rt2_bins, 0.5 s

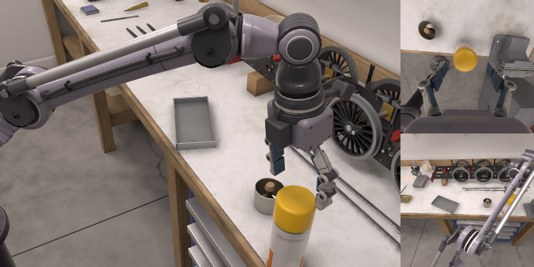R 518 -377 210, 11 -8 -99, 8 -99 9, 86. Camera 179 -702 654, 37 70 -61, 88 -47 -2

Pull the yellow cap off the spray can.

0 130 129 83 142 145 121 48
